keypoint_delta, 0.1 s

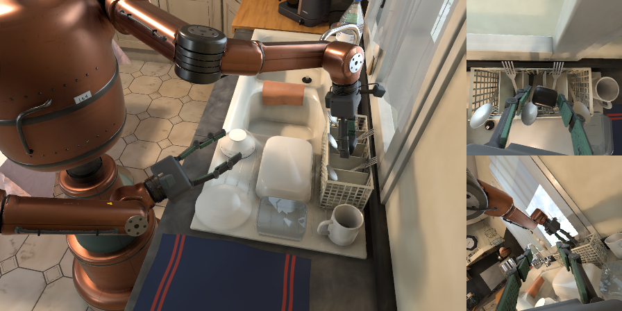R -20 621 615, 83 -18 52, 55 38 -75, 60. L 330 724 733, 23 97 -12, -44 0 -90, 66. Camera 882, 0 73 69, 100 0 0

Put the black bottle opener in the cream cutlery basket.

R499500500501499499501499499 L500499501497499496501499504
